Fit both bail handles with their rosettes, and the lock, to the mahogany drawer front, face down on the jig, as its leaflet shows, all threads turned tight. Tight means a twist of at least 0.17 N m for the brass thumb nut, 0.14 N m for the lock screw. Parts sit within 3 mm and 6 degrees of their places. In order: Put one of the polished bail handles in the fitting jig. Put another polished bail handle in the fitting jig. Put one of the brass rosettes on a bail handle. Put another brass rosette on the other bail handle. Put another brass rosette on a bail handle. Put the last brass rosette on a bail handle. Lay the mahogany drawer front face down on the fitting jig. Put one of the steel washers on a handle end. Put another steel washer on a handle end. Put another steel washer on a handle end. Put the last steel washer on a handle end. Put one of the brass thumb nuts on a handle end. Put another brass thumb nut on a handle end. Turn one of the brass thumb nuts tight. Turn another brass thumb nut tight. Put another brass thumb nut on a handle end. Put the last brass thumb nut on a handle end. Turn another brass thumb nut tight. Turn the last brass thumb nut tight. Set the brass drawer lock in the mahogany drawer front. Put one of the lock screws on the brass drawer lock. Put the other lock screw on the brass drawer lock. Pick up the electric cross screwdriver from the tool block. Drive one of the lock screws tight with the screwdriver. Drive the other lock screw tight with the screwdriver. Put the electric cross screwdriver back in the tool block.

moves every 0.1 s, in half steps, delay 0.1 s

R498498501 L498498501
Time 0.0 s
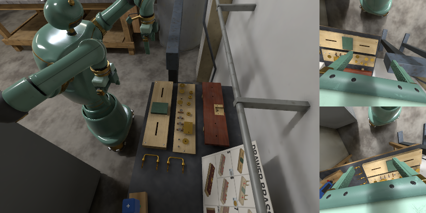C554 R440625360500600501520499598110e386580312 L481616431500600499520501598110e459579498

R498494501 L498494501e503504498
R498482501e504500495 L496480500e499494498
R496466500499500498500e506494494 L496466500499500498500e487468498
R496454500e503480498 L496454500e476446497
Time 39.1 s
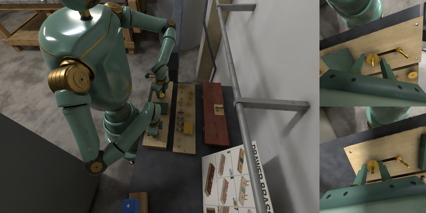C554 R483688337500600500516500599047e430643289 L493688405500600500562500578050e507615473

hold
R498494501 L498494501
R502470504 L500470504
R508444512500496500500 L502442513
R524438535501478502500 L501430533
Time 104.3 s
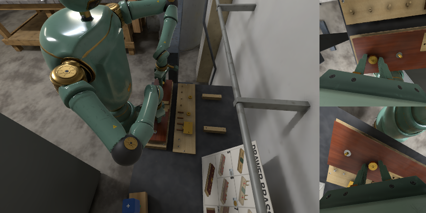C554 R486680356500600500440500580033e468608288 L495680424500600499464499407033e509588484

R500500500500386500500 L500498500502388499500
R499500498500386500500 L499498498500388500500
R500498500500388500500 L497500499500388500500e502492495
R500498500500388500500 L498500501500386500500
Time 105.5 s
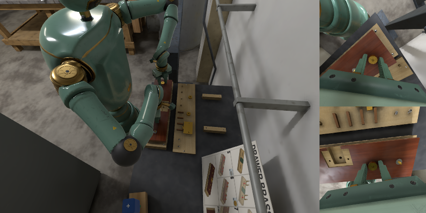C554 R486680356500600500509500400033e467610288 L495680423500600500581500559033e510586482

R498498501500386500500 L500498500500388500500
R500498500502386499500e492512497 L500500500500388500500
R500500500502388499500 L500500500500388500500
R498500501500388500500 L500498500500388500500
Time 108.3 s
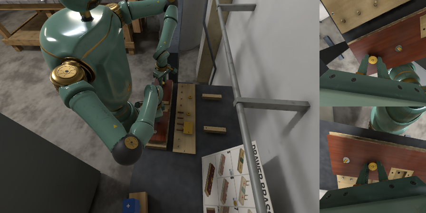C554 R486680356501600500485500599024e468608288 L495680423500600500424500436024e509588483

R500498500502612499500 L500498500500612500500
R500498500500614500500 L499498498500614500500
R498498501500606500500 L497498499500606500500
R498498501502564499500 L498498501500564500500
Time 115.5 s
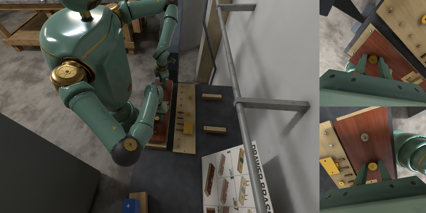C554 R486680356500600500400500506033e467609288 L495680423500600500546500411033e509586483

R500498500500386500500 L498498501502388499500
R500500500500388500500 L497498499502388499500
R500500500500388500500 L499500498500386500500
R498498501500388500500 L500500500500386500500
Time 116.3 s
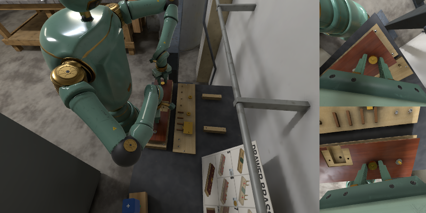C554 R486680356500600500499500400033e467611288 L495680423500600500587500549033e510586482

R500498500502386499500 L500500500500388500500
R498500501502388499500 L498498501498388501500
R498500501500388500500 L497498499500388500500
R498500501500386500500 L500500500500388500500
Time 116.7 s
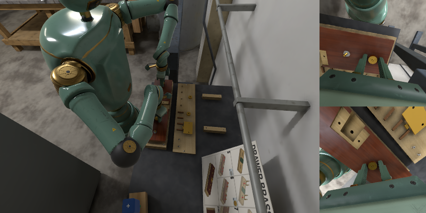C554 R486680356500600500581500442033e466612288 L495680423500600499509501600033e510585482

R499500498500394500500 L500500500500394500500
R499498498500436500500 L500500500500434500500
R500498500500478500500 L500498500500478500500
hold
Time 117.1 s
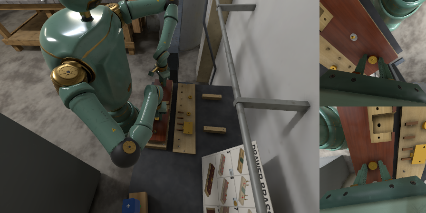C554 R486680356500600500600500499033e466612288 L495680423500600500450500586033e510585481

hold
R499500503500548500481 L498502501500548500481
R499502503500596500500 L498502501500596500500
R499502503500612500500 L498502501500612500500
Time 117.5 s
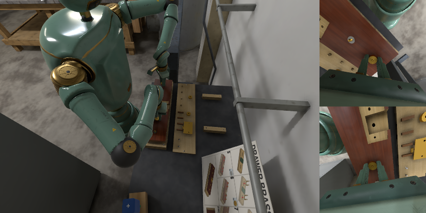C554 R486680356500600500597500476024e466612288 L495680423500600500472500596024e510585481

R500502500499614498500 L498502501500614500500
R500502500499616498500 L498502501500614500500
R500502500500616500500 L498502501500612500500
R500502500500614500500 L498502501498612501500
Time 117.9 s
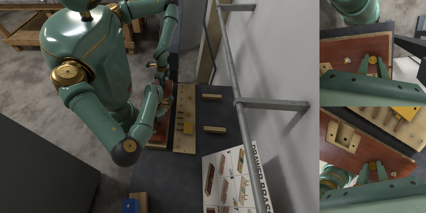C554 R486680356500600500544500410024e466611288 L495680423501600500555500584023e510586482

R500502500500614500500 L498502501498612501500
R500502500500614500500 L498502501500612500500
R500500500500614500500 L498500501500612500500
R500500500500614500500 L498500501500614500500
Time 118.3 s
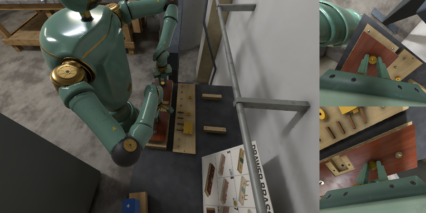C554 R486680356500600500471500404024e467610288 L495680423501600499597500524023e510586482

R500500500500614500500 L498500501500614500500
R500500500500612500500 L498500501500612500500
R500500500500612500500 L498500501500612500500
R499500498500614500500 L498500501500614500500
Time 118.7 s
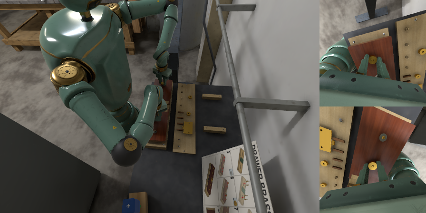C554 R486680356501600500408501460024e467609288 L495680423500600499582499442023e510586483

R499500498500614500500 L498500501500614500500
R497500499500614500500 L498500501500612500500
R497500499501614502500 L498500501500612500500
R498500501501614502500 L498500501500614500500
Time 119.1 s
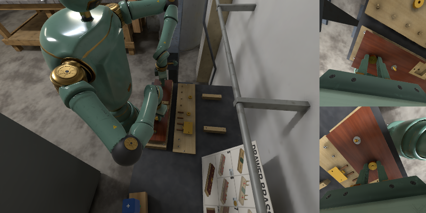C554 R486680356501600500415501553024e468609288 L495680423500600500499500400023e509587483

R498500501501614502500 L498500501500614500500
R498500501501612502500 L498500501500612500500
R498500501500612500500 L498500501498612501500
R498500501500614500500 L498500501498614501500
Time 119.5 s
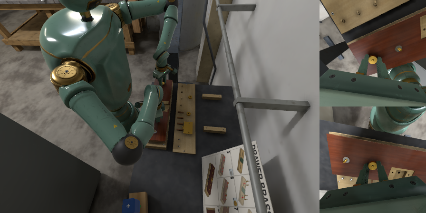C554 R486680356501600500485500599024e468608288 L495680423500600500424501436023e510587482

R498500501502614499500 L498500501498614501500
R498500501502612499500 L498500501500612500500
R498500501500596500510 L498500501500596500510
R498500501501518502500 L498500501500518500500
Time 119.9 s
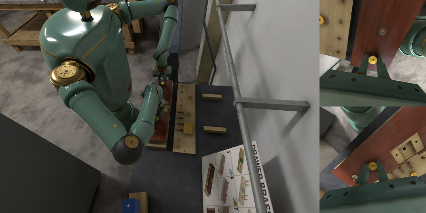C554 R486680356501600500564500577024e469607288 L495680423501600500401501514023e509588483

R498500501500434500500 L498500501500432500500
R500498500500394500500e494510496 L500498500500394500500e500492496
R500498500500386500500 L500498500500388500500
R500500500500388500500 L500500500500388500500
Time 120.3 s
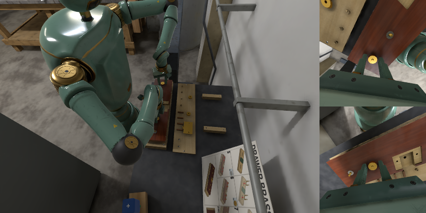C554 R486680356501600500532500595034e468608288 L495680423501600500402500478033e509588483

R500500500500388500500 L498500501500388500500
R500500500500386500500 L498500501500386500500
R498500501500386500500 L500500500500386500500
R497500499500388500500 L500500500500388500500
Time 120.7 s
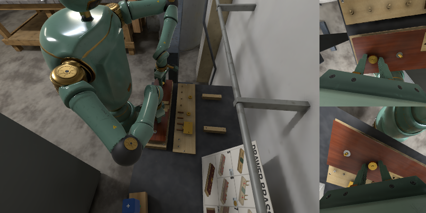C554 R486680356501600500440500580034e468609288 L495680423500600500463500407033e509587483

R500498500500388500500 L498498501500388500500
R500498500500386500500 L497498499500388500500
R500500500499386498500 L499500498500388500500
R500500500499388498500 L500500500501386502500
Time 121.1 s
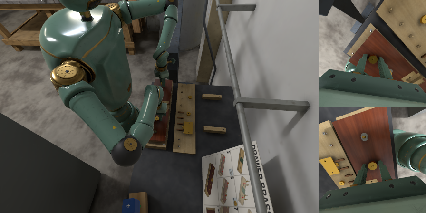C554 R486680356500600500400500507034e467609288 L495680423501600499546499411033e509587483

R498498501500388500500 L498500501501386502500
R498498501500388500500 L498498501500388500500
R500500500500386500500 L500498500500388500500
R500500500500386500500 L500500500500386500500e501492493
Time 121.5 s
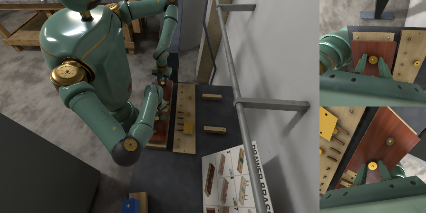C554 R486680356500600500422500437034e467610288 L495680423500600499594500467033e510587483

R500500500500388500500 L500500500500386500500
R500500500499388498500 L499498498500388500500
R498498501499388498500 L498498501501388502500
R498498501500386500500 L498500501501388502500
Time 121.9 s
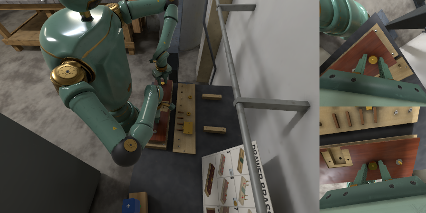C554 R486680356501600500508500400034e467611288 L495680423500600500581500559033e510586481

R498500501500386500500 L500500500500388500500
R500500500500388500500 L500500500500388500500
R500498500500388500500 L500498500500386500500
R498498501500388500500 L500498500500386500500
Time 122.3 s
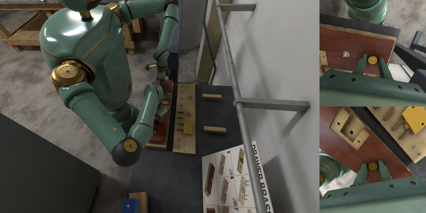C554 R486680356501600500581499441034e467612288 L495680423500600500508500600033e510585481

R497500499500404500480 L497500499500404500481
R499500498500482500500 L497500499500482500500
R500500500500566500500 L498500501500566500500
R500500500500606500500 L498500501500606500500
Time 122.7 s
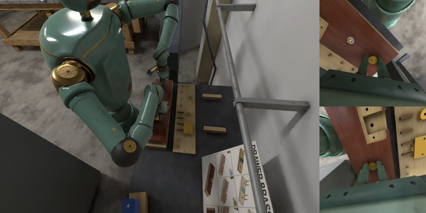C554 R486680356501600500597499474024e466612288 L495680423500600500472501596024e510585481

R500500500500614500500 L500500500500614500500
R498500501500614500500 L499500498500614500500
R498500501500612500500 L499500498500612500500
R498500501500612500500 L497500499500612500500
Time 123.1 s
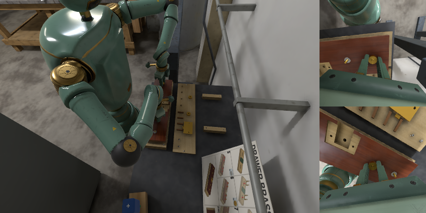C554 R486680356501600500544500410023e466611288 L495680423500600500554500584024e510585481

R498500501500614500500 L497500499500612500500
R498500501500612500500 L497500499498612501500
R498500501500612500500 L497500499498612501500
R498500501500614500500 L497498499500612500500
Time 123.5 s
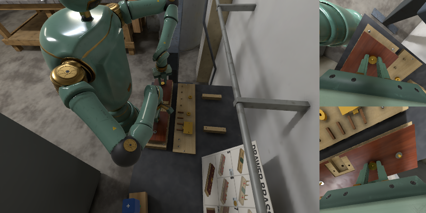C554 R486680356501600500461501408023e467610288 L495680423500600500599500515024e510586482

R498500501501614502500 L497498499500612500500
R498500501501612502500 L499498498500612500500
R498498501500612500500 L499498498500612500500
R498498501500612500500 L497498499498612501500
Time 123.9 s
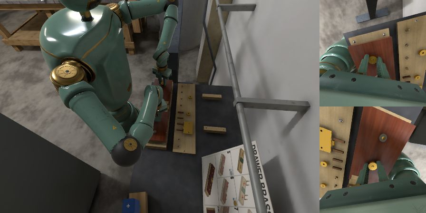C554 R486680356501600500405501470023e467609288 L495680423501600500576500435024e510586482

R498498501501612502500 L497498499498612501500
R498498501501614502500 L498498501500612500500
R498498501500614500500 L498498501500612500500
R498498501500614500500 L498498501500612500500
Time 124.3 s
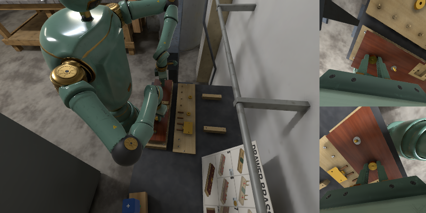C554 R486680356501600500410501543023e468609288 L495680423500600500512500401024e510587482

R498498501501614502500 L498498501500612500500
R498498501501614502500 L500498500500614500500
R498498501500606500500 L500498500500606500500
R498498501502568499500 L498498501498566501500
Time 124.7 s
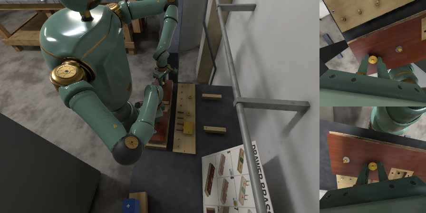C554 R486680356500600500483500598024e468608288 L495680423500600500427500432024e510587482

L497498499498526501500
hold
hold
hold
R500498500500530500500 L499498498499530498500
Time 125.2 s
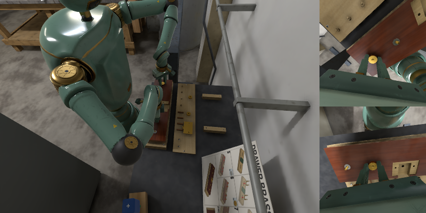C554 R486680356501600500502500600024e468607288 L495680423500600500415500447024e509587483

R500500500500554500500 L499498498499554498500
R498500501500540500500 L497500499500540500500
hold
hold
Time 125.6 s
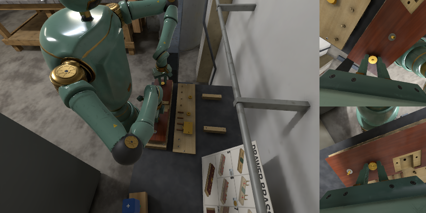C554 R486680356501600500527500596024e468607288 L495680423501600500404501471024e509587483

hold
hold
R500500500500502500515 L498500501500500500515
hold
hold
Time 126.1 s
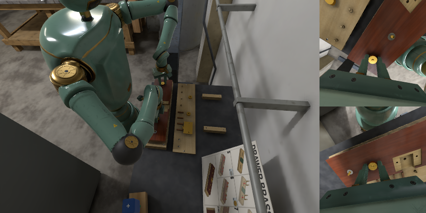C554 R486680356501600500528500596039e468607288 L495680423501600500404501471037e509587483

hold
R506488504500492500500 L500488500
R521468507500476500500e510488506 L500468500
R538462515500452500500 L500454500
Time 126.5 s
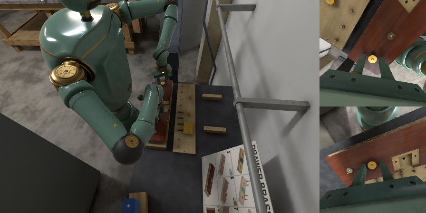C554 R487678357501600500523500597039e469607289 L495679423501600500404501471038e509587483

R555474522500426500500 L500450500
R565488524500410500500 L498464501
R568498525500404500500 L500484500
R568504525500404500500
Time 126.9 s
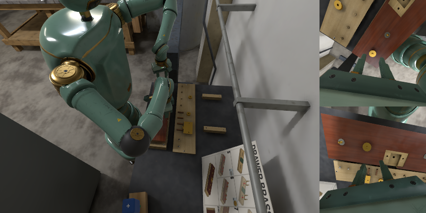C554 R500674361500600500467500594039e474605293 L495670423501600500404501471038e508579484

R568510525499404498500
R568516525499404498500
R566520526499404498500
R565522524501404497500
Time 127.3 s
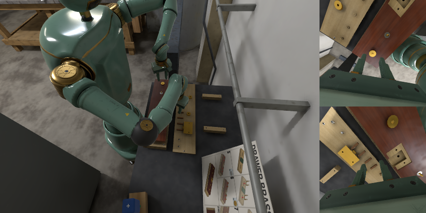C554 R513676366500600500417500556039e480609303 L495670423501600500404501471038e508579484

R564522522501406497500
R560522522499412498500
R552520519499422498500
R537514513501446497500
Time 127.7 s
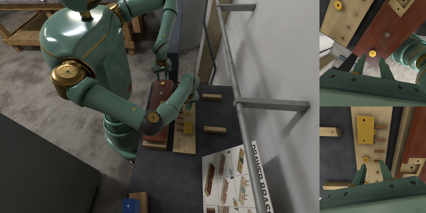C554 R528681372499600500402499481039e484615314 L495670423501600500404501471038e508579484

R516506506501476497500
hold
hold
hold
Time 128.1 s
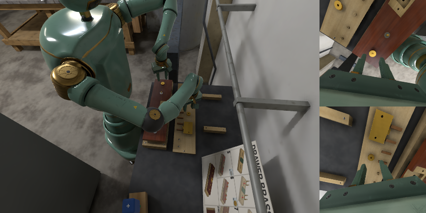C554 R532682373500600501407500464039e485617318 L495670423501600500404501471038e508579484

hold
R504520498
R507540496
R507550496
R505548496
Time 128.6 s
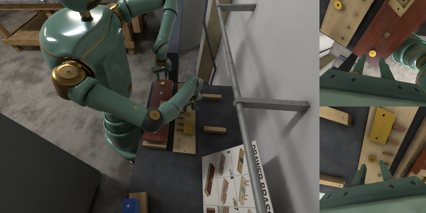C554 R533687372500600500407500464039e484619320 L495670423501600500404501471038e508579484

R501538497
R500524500
R500512500
hold
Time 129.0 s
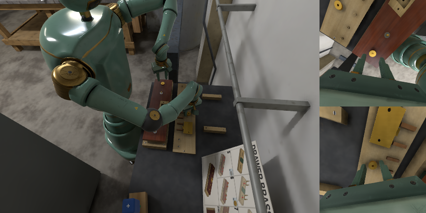C554 R533696372500600500406500465039e483624322 L495670423501600500404501471038e508579484

hold
R500498500500500500474
hold
hold
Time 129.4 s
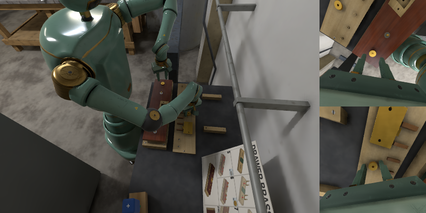C554 R534696372500600500406500465024e483624323 L495670423501600500404501471038e508579484

hold
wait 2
R498472501500496500500 L528504489500462500500
R496442497500486500500 L556510477500422500500
R486424489498452501500 L568512471500402500500
